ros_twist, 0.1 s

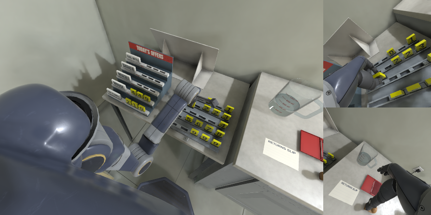R 516 -340 1119, 0 0 -100, 100 0 0, 96, tips 15 -12 123, 21 106 124, 4 106 125, -13 107 122, -28 104 102. L 525 126 908, 4 0 -100, -99 -9 -4, 0, tips 15 -37 124, 16 -57 126, 6 -44 66, -10 -41 58, -21 -40 53. Base. Head 32 56. Camera 94 36 1470, 48 30 -83, 53 -85 0

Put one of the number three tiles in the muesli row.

right_twist: {linear: {x: 0.000, y: 0.000, z: 0.000}, angular: {x: 0.00, y: 0.00, z: 0.00}}
right_gripper: {position: 0.096}
right_thumb: {thumb_x: 0.000, thumb_y: 0.000, thumb_z: 0.000}
right_index: {index_x: 0.000, index_y: 0.000, index_z: 0.000}
right_middle: {middle_x: 0.000, middle_y: 0.000, middle_z: 0.000}
right_ring: {ring_x: 0.000, ring_y: 0.000, ring_z: 0.000}
right_little: {little_x: 0.000, little_y: 0.000, little_z: 0.000}
left_twist: {linear: {x: -0.018, y: 0.231, z: 0.049}, angular: {x: 0.00, y: 0.00, z: 0.00}}
left_gripper: {position: 0.000}
left_thumb: {thumb_x: 0.000, thumb_y: 0.000, thumb_z: 0.000}
left_index: {index_x: 0.000, index_y: 0.000, index_z: 0.000}
left_middle: {middle_x: 0.000, middle_y: -0.001, middle_z: -0.014}
left_ring: {ring_x: 0.000, ring_y: 0.000, ring_z: 0.000}
left_little: {little_x: 0.000, little_y: 0.000, little_z: 0.000}
cmd_vel: {linear: {x: 0.000, y: 0.000}, angular: {z: 0.00}}
head: {pan: 0.00, tilt: 0.00}
